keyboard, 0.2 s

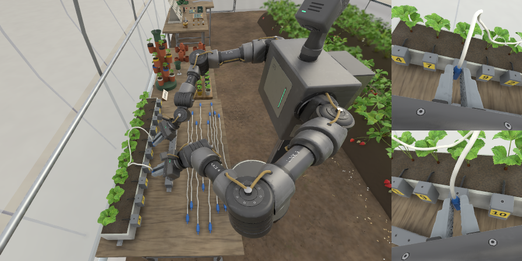R -245 736 574, -74 58 -35, -43 0 90, 12. L -196 667 363, -82 57 -1, -1 0 100, 12. Base. Camera 884, -3 75 66, 100 4 0

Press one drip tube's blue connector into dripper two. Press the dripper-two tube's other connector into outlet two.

R> a15 f2 s7 x12 L> d2 x12
